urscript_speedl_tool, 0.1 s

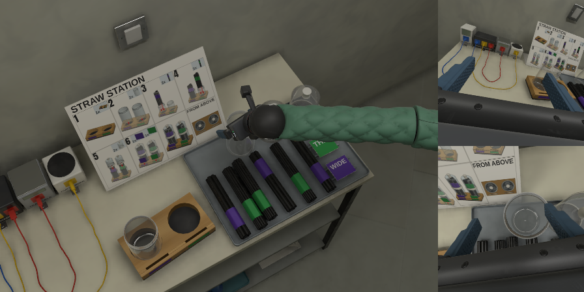R 28 1231 745, -36 80 48, 80 0 60, 102. L -313 1162 113, -42 12 90, 90 -8 43, 110. Base. Camera 1407, -1 88 48, 100 2 0

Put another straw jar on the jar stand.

speedl(in_tool([0.011, 0.066, 0.015, -0.04, -0.01, 0.06]), a=5) # right
rq_move(18) # right
speedl(in_tool([0.000, 0.000, 0.000, 0.00, 0.00, 0.00]), a=5) # left
rq_move(0) # left
set_base([0.000, 0.000, 0.00])
